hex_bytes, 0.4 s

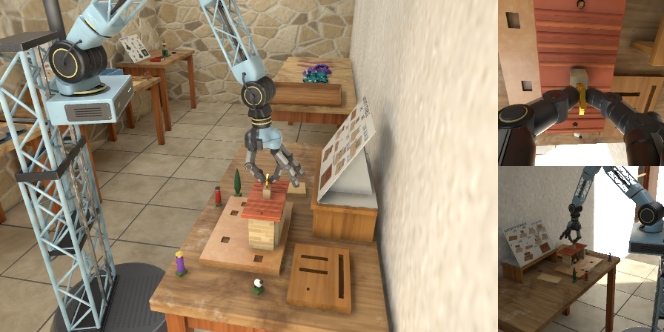R 49 561 1045, 9 100 -3, 97 -9 -20, 4, tips 0 -14 175, 30 107 171, 0 13 178, -30 95 177. Camera 789, -1 45 90, 100 2 0

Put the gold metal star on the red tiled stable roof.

800800800800800800E908007B28058008337D680084D8078008747BF
